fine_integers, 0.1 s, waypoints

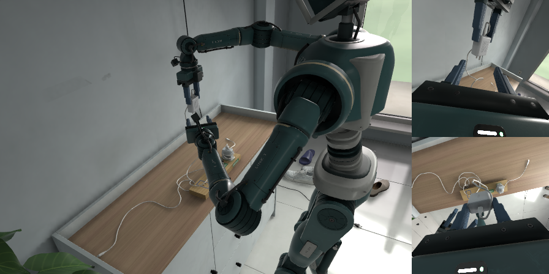R 545 27 362, 0 -1 -100, 0 -100 1, 50. L 482 93 308, 66 -75 1, -75 -66 1, 64. Base. Camera -104 895 809, 49 -71 -50, -84 -53 -8
54480,2669,36226,31301,52,-2,5009,48171,9252,30788,17107,-7631,17186,6423,0,0,0

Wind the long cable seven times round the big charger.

54500,2657,36300,29419,10754,-63,4017,48179,9196,30813,17109,-7616,17210,6423,21,1,6
